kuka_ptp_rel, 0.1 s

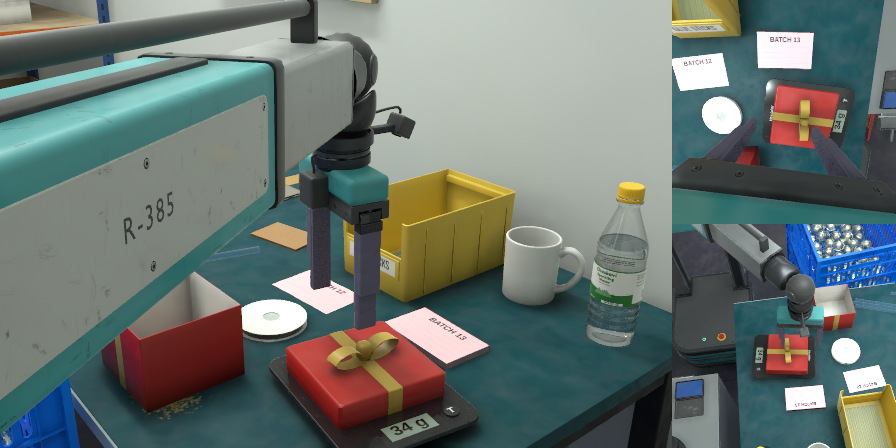R joints -37 87 199 0 -87 47, 626 428 111, 0 0 -100, -18 -98 0, 100. Torso joints 650. Camera 133 -193 527, 57 73 -38, 79 -62 0

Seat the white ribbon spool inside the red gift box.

PTP_REL {A1 -1.11, A2 0.05, A3 12.3, A4 -0.05, A5 -0.11, A6 5.16}
GRIP(124.0)
